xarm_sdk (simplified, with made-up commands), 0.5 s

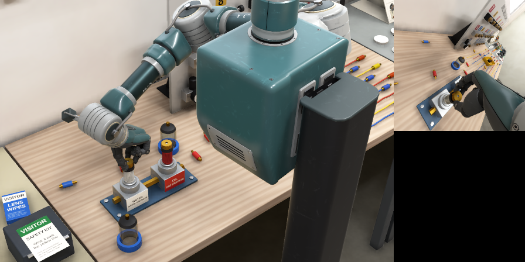R 421 39 139, 0 0 -100, 30 -96 0, 16, tips 12 31 123, 25 61 125, 5 63 125, -10 41 62, -21 40 56. Base. Camera -480 708 1136, 55 -55 -63, -71 -71 1
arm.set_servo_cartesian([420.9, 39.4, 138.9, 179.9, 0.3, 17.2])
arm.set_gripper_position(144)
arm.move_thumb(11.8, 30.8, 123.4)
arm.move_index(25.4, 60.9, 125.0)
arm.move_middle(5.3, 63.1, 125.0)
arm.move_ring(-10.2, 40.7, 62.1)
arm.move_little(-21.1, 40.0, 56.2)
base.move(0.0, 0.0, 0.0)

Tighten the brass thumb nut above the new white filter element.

arm.set_servo_cartesian([422.8, 38.8, 138.6, 179.8, 0.0, -51.5])
arm.set_gripper_position(23)
arm.move_thumb(20.0, 53.1, 115.6)
arm.move_index(21.0, 48.3, 120.1)
arm.move_middle(5.6, 49.6, 118.9)
arm.move_ring(-10.1, 41.6, 56.9)
arm.move_little(-21.4, 41.0, 52.3)
base.move(-0.1, 0.0, 0.0)
